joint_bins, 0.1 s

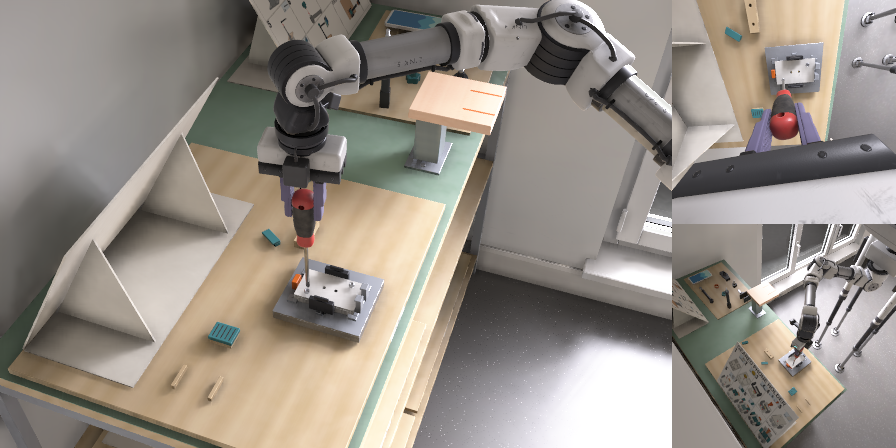R joints 34 109 -92 77 -71 91 125, 828 59 1075, 1 1 -100, -99 -15 -1, 31. Torso joints 678. Base. Camera 500 813 1841, 25 -67 -70, -94 -34 0

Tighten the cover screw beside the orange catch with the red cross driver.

129 126 131 129 125 130 84 50 128 128 128 128
